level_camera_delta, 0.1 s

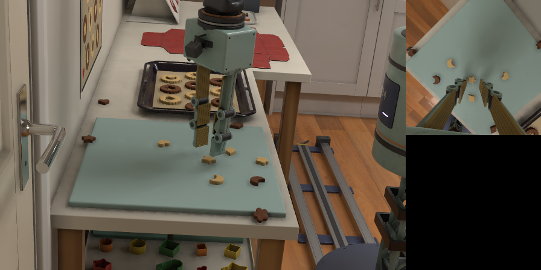R 53 539 1262, -1 100 1, -65 -2 76, 41. Camera 1399, 3 39 92, 100 -7 0

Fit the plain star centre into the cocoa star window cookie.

R500508496499500499500
